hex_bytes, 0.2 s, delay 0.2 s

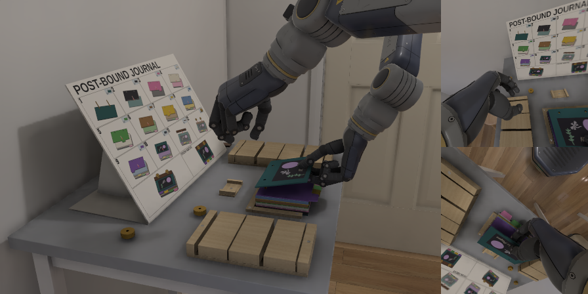R 167 345 804, -89 35 29, 33 94 -11, 0, tips 15 40 124, 23 53 126, 6 53 125, -10 43 56, -22 41 51. L 31 222 678, 2 94 34, 100 -1 -1, 26, tips 15 -26 124, 24 -67 125, 7 -67 126, -10 -41 66, -22 -39 60. Base. Camera 414, -1 34 94, 100 3 0

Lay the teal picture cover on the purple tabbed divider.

8067EB7F77A87F77EFFFF800800800800800800800800800800800800800800800800800800800800800B9D800800800800800800800800800800800800800800800800800800
